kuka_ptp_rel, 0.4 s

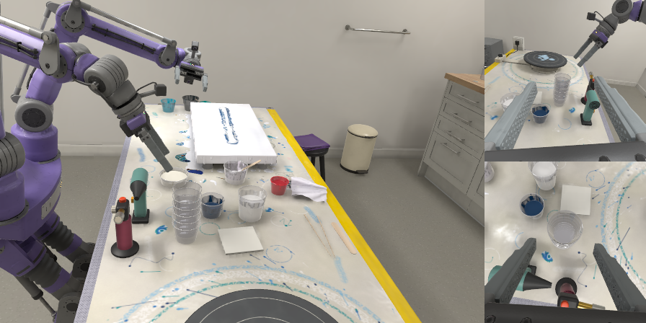R joints 27 -17 93 23 57 140, 395 -306 253, 52 5 -85, 10 -99 0, 80. L joints 13 18 103 83 104 94, 470 57 340, -3 -99 -12, -97 0 24, 80. Torso joints 276. Camera 413 -1167 682, 18 88 -45, 98 -16 9

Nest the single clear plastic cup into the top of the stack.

R: PTP_REL {A1 -0.10, A2 -0.05, A3 -0.16, A4 -0.06, A5 -0.05, A6 0.10}
